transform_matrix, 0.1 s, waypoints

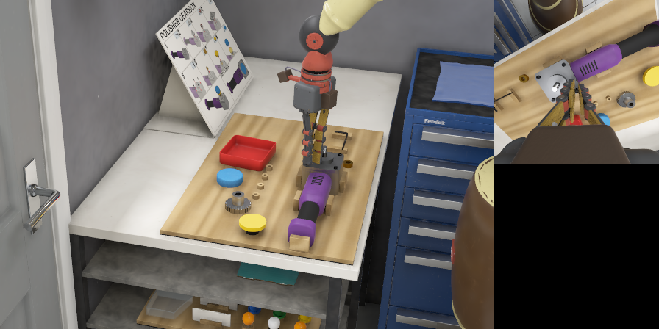R 531 -54 103, 0 0 -100, 44 90 0, 7. Base. Camera 385 1549 943, 15 -87 -48, -98 -19 2
matrix: -0.897 0.442 0.002 0.531 0.442 0.897 -0.003 -0.054 -0.003 -0.002 -1.000 0.103; gripper: 0.007
base: 0.000 0.000 0.000

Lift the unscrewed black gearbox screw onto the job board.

matrix: -0.897 0.442 0.001 0.531 0.442 0.897 -0.003 -0.054 -0.003 -0.002 -1.000 0.115; gripper: 0.000
